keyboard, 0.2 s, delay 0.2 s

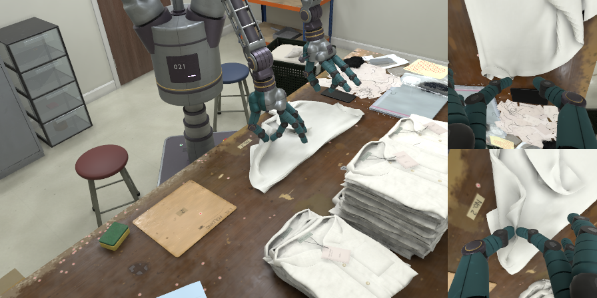R 106 1015 1423, 11 99 -3, 99 -11 -12, 0, tips 0 -33 230, 37 124 232, 0 -5 229, -37 124 232. L 375 988 1751, 17 97 -20, -63 26 73, 53, tips 0 42 232, 37 -164 207, 0 -39 235, -37 -164 207. Camera 1851, -6 60 80, 99 10 0

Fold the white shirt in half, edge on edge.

R> a20 f2 j1 L> x1
